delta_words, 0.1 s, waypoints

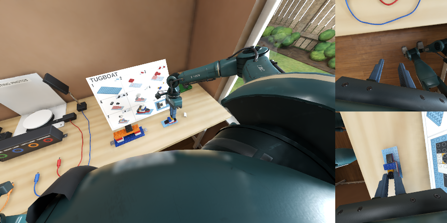R 30 522 402, -1 96 -29, -42 26 87, 15. L -399 484 -49, 1 100 1, 99 -2 11, 38. Base. Head -38 51. Camera 1352, 0 77 64, 100 0 0

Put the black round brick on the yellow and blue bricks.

R down 4 near 1 tipaway 1 tipright 1 close 15 L right 1 tipaway 0 open 1 B500500500 E495499
